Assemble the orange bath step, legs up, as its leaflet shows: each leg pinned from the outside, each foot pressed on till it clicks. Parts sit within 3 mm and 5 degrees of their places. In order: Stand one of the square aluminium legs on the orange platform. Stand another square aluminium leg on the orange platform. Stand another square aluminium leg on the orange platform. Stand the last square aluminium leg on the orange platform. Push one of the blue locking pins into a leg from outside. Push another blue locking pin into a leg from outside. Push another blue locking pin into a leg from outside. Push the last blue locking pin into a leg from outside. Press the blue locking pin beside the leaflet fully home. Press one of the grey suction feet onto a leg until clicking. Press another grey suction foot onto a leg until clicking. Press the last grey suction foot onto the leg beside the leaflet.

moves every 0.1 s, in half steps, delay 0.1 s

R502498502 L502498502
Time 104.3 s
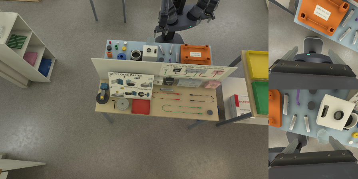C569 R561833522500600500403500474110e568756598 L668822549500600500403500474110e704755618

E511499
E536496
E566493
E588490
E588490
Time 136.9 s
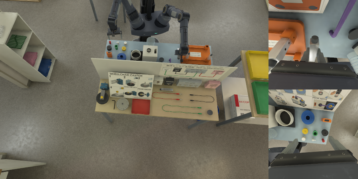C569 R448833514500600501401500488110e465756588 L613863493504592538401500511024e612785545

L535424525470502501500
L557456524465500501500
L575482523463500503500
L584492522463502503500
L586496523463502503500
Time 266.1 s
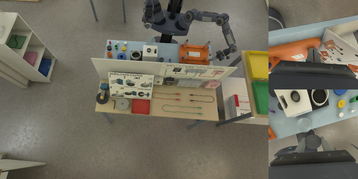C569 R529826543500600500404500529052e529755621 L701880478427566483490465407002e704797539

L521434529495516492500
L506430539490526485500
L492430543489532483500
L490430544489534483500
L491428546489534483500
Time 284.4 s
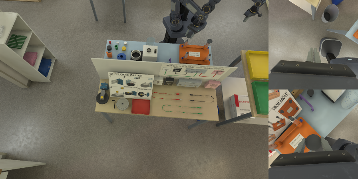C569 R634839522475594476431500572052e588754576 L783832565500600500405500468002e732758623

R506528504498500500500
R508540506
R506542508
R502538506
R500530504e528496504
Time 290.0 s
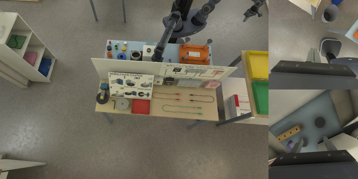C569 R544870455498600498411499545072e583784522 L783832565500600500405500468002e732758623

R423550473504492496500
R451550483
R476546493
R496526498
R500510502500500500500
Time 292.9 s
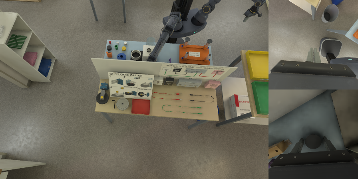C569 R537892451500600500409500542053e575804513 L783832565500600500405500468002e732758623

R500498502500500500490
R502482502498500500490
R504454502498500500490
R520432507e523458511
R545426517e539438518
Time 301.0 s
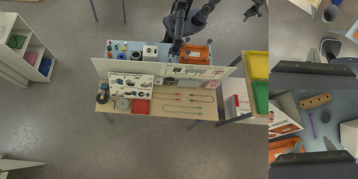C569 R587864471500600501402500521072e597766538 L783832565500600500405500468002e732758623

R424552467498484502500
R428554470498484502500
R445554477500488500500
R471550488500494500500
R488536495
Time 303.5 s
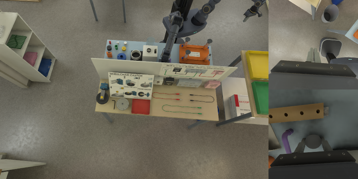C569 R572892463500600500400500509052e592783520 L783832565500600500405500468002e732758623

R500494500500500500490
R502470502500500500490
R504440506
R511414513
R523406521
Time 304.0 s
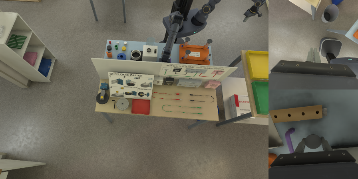C569 R573883464500600500400500509052e593777526 L783832565500600500405500468002e732758623

R534402532
R542402539
R544402541
R544404541
R550408539
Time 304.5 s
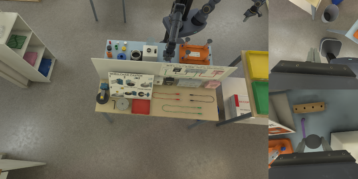C569 R582858472500600500400500509052e594763543 L783832565500600500405500468002e732758623

R560412538
R576430529
R593448518
R608472509
R610490503
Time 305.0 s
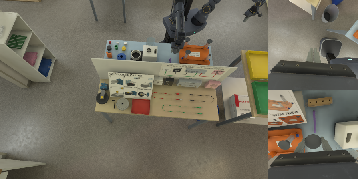C569 R601840479500600500400500509052e596758554 L783832565500600500405500468002e732758623

R614496499
R610498497
R614498497500502498500
R612500497e561510482
R612500497
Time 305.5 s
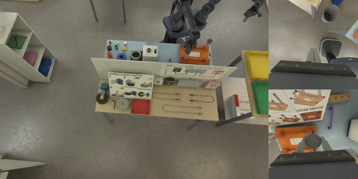C569 R631839479500600500400500510052e609759549 L783832565500600500405500468002e732758623

R610498497
R612498497
R608500497
R610500497
R608498497
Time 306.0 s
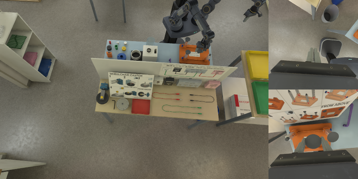C569 R661840478500600500400500510052e626765544 L783832565500600500405500468002e732758623

R608498497
R602500498
R586500499
R564500500
R532498500
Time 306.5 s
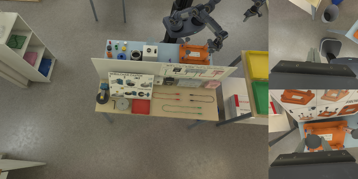C569 R687840477500600500400500510052e641775539 L784832565500600500405500468002e732758623

R508498500
hold
hold
hold
hold
R498510506498502500500
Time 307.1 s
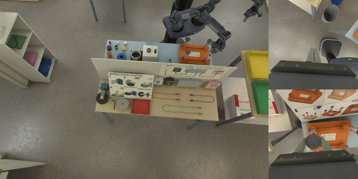C569 R690840477500600500400500510052e642776539 L783832565500600500405500468002e732758623

R497524510
R497536512
R499540512
R499538510
R498530506
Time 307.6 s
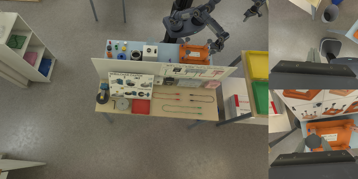C569 R690848479500600499401500511052e642775540 L784832565500600500405500468002e732758623

R496524502
R498518500
R498516500
R498514502
R498516502
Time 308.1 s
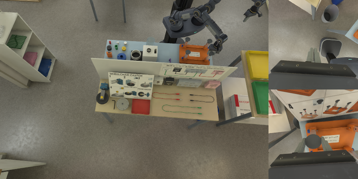C569 R690854479500600499401500511052e643776540 L784832565500600500405500468002e732758623

R498516502
R498516502
R498520502
R498522500
R498526500
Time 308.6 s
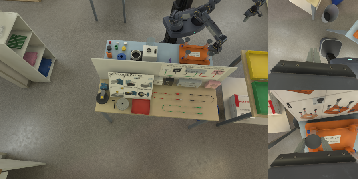C569 R690855479500600499401500511052e643776539 L783832566500600500405500468002e732758623

R498524502500500500500
R498522502
R498514502
R498504502
R498496502
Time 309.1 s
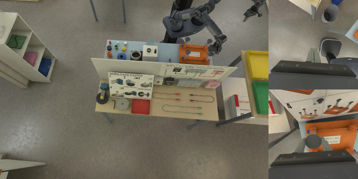C569 R690855479500600499401500511052e643776539 L783832565500600500405500468002e732758623

R498490502
hold
hold
hold
hold
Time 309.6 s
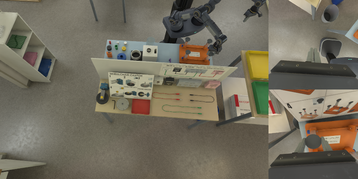C569 R690855479500600499401500511052e643776539 L784832565500600500405500468002e732758623

R498492502500500500520
hold
hold
hold
hold
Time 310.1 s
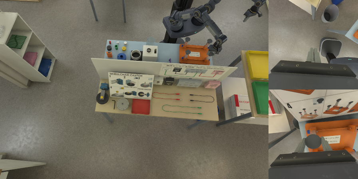C569 R690854479500600499401500511062e643776540 L784832565500600500405500468002e732758623

hold
R498498500
R496476502
R490452503
R467438512
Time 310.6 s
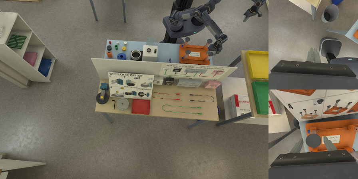C569 R690851479500600499401500511072e642774540 L784832565500600500405500468002e732758623

R439444520
R418450527
R410456529
R412458529
R412458529
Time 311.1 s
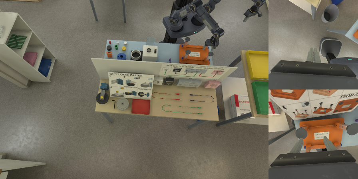C569 R671837485500600499401500511072e626762549 L783832565500600500405500468002e732758623

R408458530e433466542
R410460531e435472542
R410458529
R414462527
R431468522
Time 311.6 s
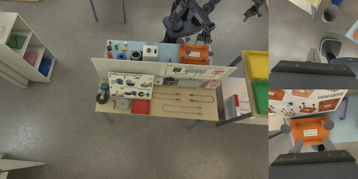C569 R650827492500600499401500511072e607755560 L783832565500600500405500468002e732758623

R451478517
R473488510
hold
hold
hold
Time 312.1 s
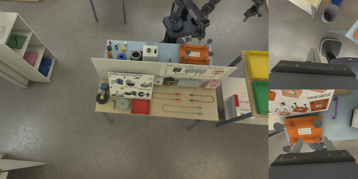C569 R641823494500600499401500511072e602755562 L783832565500600500405500468002e732758623

L498498502500500500540
L498498502500500500540
L498498502500500500540
L498498502500500500540
L498498502500500500540
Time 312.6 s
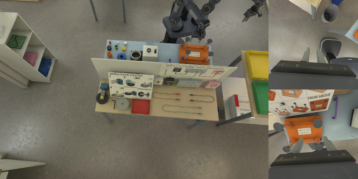C569 R641823494500600499401500511072e602755562 L783832565500600500405500468038e732758623

L498498502500500500532
hold
hold
hold
hold
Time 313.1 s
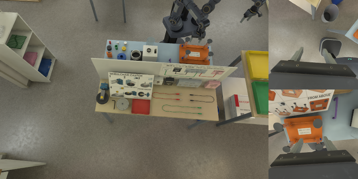C569 R641823494500600499401500511072e602755562 L783832565500600500405500468070e732758623

hold
hold
hold
hold
hold
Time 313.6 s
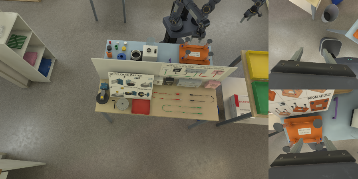C569 R641823494500600499401500511072e602755562 L783832565500600500405500468070e732758623

hold
hold
hold
hold
hold
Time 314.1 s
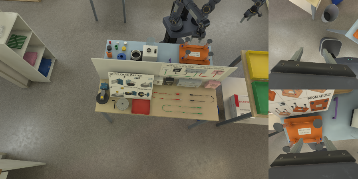C569 R641823494500600499401500511072e602755562 L783832565500600500405500468070e732758623

done
